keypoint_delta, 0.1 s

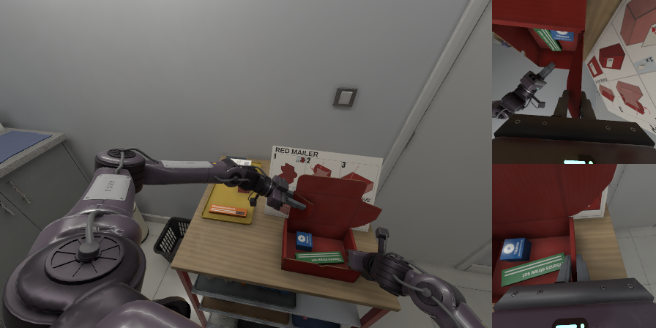R 361 644 337, 11 77 63, 98 0 -17, 9. L 190 535 462, 89 42 -16, 17 0 99, 19. Base. Head 40 38. Camera 1570, 0 62 79, 100 0 0

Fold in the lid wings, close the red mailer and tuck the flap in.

R500501500504500499495500501 L500500500498501489502500509 B500500500 E499500
